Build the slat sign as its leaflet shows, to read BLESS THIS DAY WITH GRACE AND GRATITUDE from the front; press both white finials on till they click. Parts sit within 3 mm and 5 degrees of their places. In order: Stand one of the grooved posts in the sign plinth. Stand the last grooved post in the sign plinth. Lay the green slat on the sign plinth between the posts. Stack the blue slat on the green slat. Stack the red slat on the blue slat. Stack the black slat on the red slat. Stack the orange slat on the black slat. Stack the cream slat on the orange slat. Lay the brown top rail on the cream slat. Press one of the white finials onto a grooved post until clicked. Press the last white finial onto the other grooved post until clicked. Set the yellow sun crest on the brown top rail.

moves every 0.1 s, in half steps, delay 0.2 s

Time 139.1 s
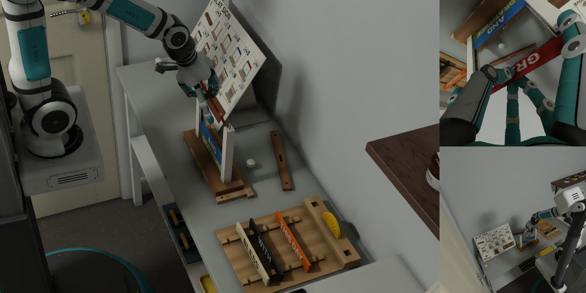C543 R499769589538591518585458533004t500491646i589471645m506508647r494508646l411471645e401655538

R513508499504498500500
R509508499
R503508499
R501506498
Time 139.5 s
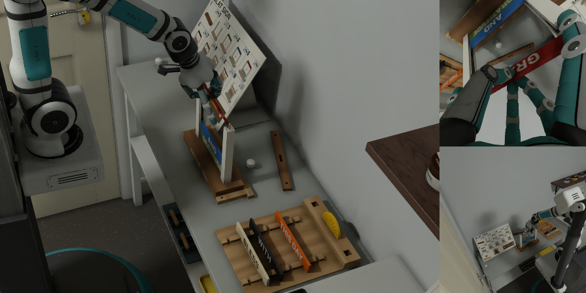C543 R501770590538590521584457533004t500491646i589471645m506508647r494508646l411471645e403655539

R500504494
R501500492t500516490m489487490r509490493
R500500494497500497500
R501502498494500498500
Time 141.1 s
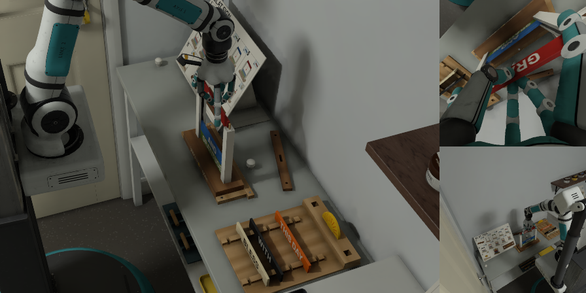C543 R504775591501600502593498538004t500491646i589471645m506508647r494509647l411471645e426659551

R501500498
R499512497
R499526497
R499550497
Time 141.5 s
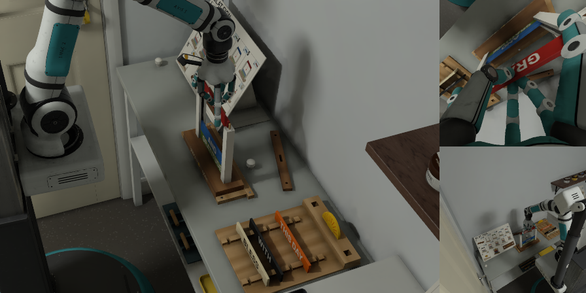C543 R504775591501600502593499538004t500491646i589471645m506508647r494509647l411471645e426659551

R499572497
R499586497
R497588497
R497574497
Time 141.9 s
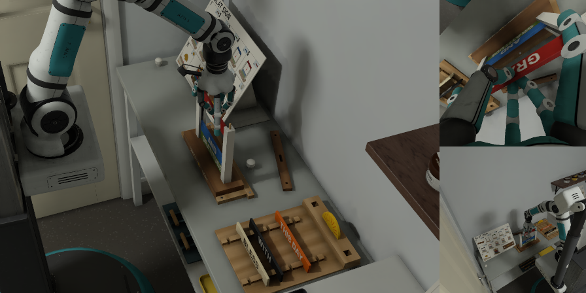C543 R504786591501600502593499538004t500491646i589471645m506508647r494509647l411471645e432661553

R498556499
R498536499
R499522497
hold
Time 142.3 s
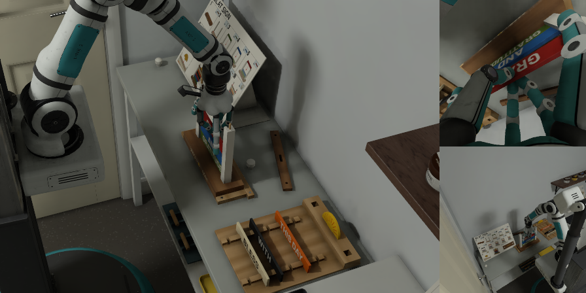C543 R504803591501600502593499538004t500491646i589471645m506508647r494509647l411471645e441666558

R497502497
hold
R499500497
Rt499511493m492490492r507492494
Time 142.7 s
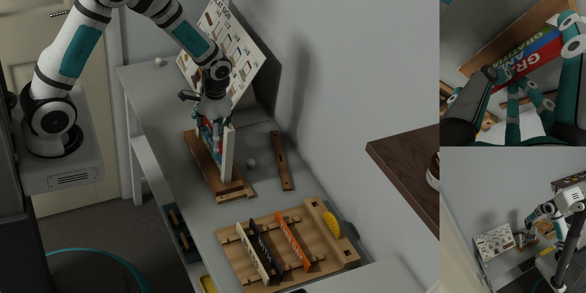C543 R504806591501600502593498538004t500491646i589471645m506508647r494509647l411471645e443667559

Rt500504498m497496498r502497498
R498500499t500499500m500501500r500501500
Rm500501500
Rt500499500m501501500r500501500
Rr500501499
Rt500497499i502499499m502502499r499502499l498499499
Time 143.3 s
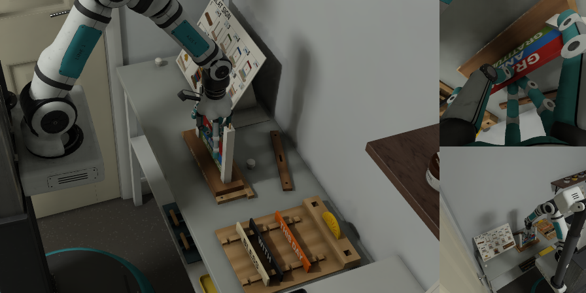C543 R504806591501600502593498538008t500489647i589471645m507510648r493510647l411471645e443667559

R499496497t500495499i509497496m502503499r498503499l491497495
R500492496i516495491r498502500l487496493
R500484496t500497501i513496492l483495490
R497476497i513496491l486495490
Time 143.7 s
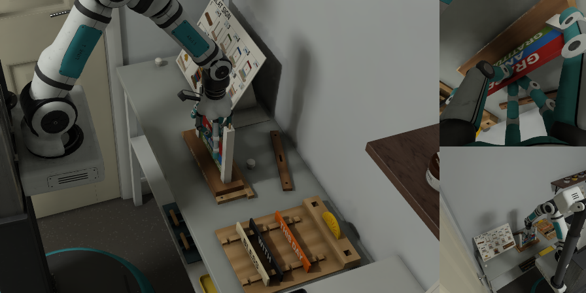C543 R504806591501600502593498538013t500486646i594470643m509512647r492512646l407470643e443667559

R495460496t500500501i510497492l489496492
R489450489501500496500i508497493l493498494
R468462471504500491500i505498496
R449480453506500485500
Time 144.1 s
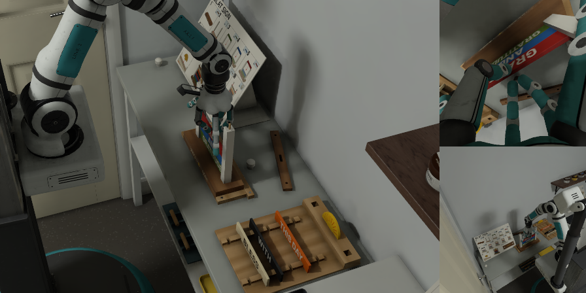C543 R504799590501600502593498538016t500484647i609465633m509513647r491513647l391464632e439665557

R440492432508500479500
R443498414507500477500
R466506404503500480500
R495512400499500485500
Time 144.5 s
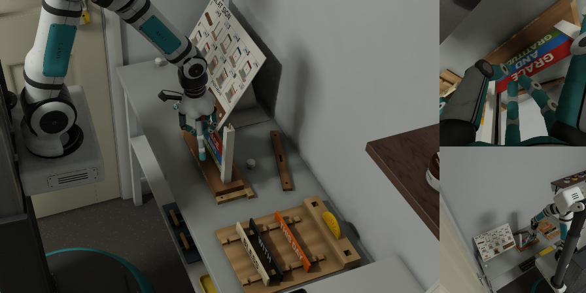C543 R493795579514599507591484537016t500484647i613463629m509513647r491513647l388464630e424658549

R524518402497502490500
R545522406494502493500
R558526411493502497500
R562526415491500501500
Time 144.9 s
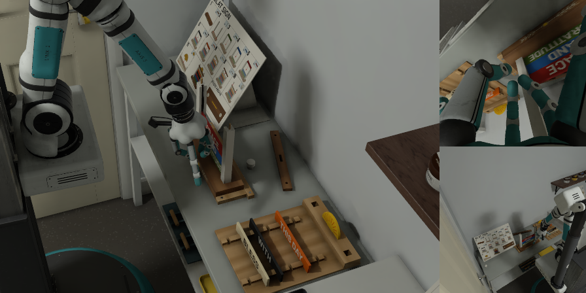C543 R494798557525597507589474537016t500484647i612463629m509513647r491513647l388464630e418656542

R566526416492500503500
R568526417493502506500
R571526420495502509500
R574526423496500511500
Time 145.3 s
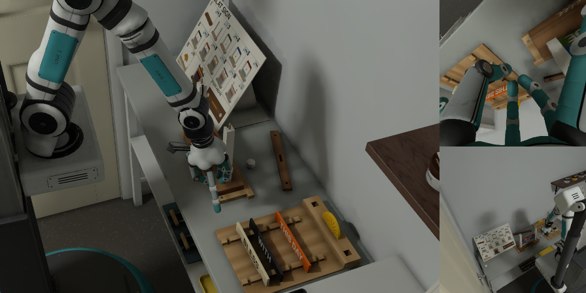C543 R508804539524597503590477538016t500484647i612463629m509513647r491513647l388464630e432660539

R575528426497500514500
R576528429497502514500
R576526429498502516500
R573526432500500517500
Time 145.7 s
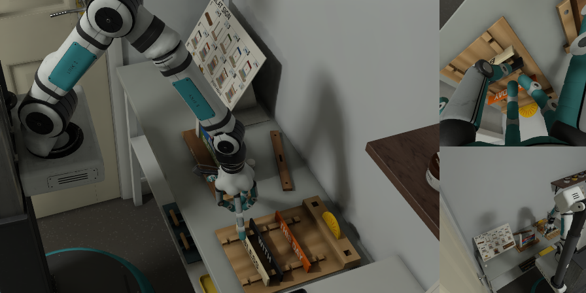C543 R524811522514599500592487538016t500484647i612463629m509513647r491513647l388464630e449668532

R563530443499500515500
R549534456498500510500
R526532476498500506500
R510526491
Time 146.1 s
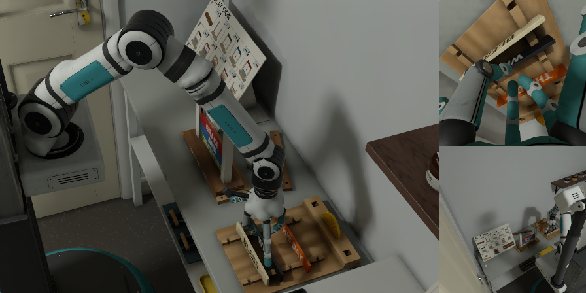C543 R539818508501600500593499538016t500484647i612463629m509513647r491513647l388464630e465682525

R500514500
hold
hold
hold
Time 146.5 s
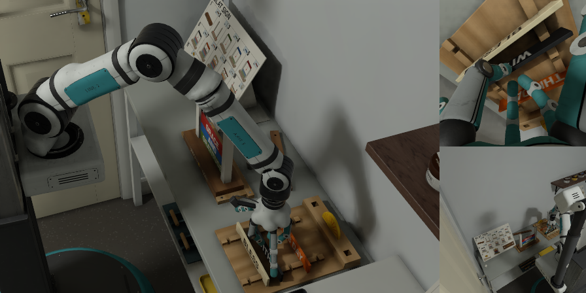C543 R541823506500600500593500538016t500484647i612463629m509513647r491513647l388464630e470689523

hold
hold
R497498501
hold
R497498501
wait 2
R500504500502500501500
R501512498
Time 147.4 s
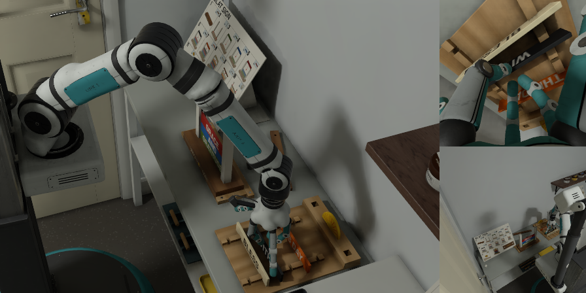C543 R541823506500600499593500538016t500484647i612463629m509513647r491513647l388464630e470689523

R501520496
R501524498501500498500
R500522500
R498516499
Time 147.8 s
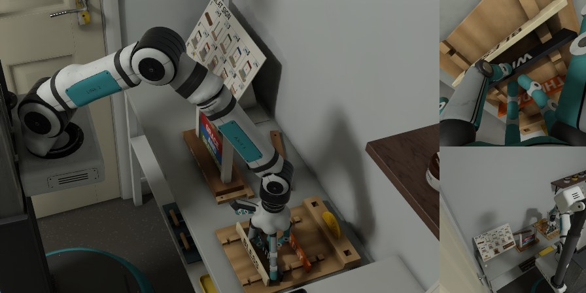C543 R542826506500600500593500538016t500484647i612463629m509513647r491513647l388464630e472691522

R500506500
hold
R497498501
hold
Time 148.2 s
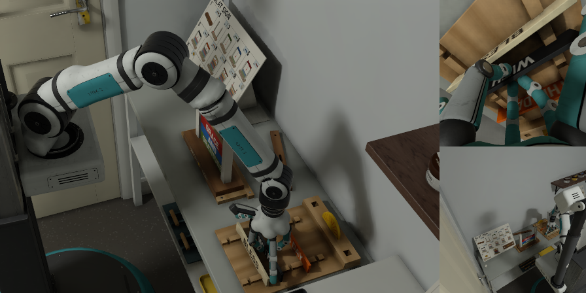C543 R542829506500600501593500538016t500484647i612463629m509513647r491513647l388464630e473693522

Rt500502500m499498500r501499500
Rt500506500m497495500r503496500
R497498501
Rt500506500m496495500r503496500
Rt500504499m496495499r504495499
Rt500502499m498498499r501498499
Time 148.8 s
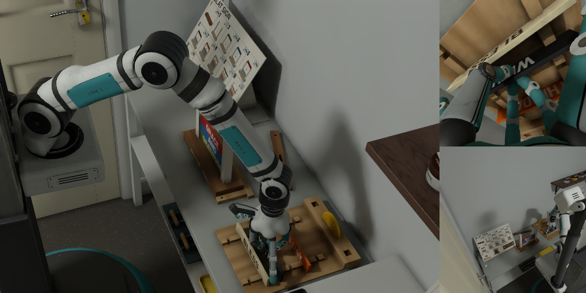C543 R542829506500600501593500538009t500488647i612463629m508510647r492510647l388464630e473693522

R497496501t500508495i498501501m495494495r504494496l502500501
R498486499t500514491i496502504m492490492r507490492l505501504
R501470498t500518488i494502505m491487489r510488490l506502505
R498446499t500517489i494502505m491488490l506502505
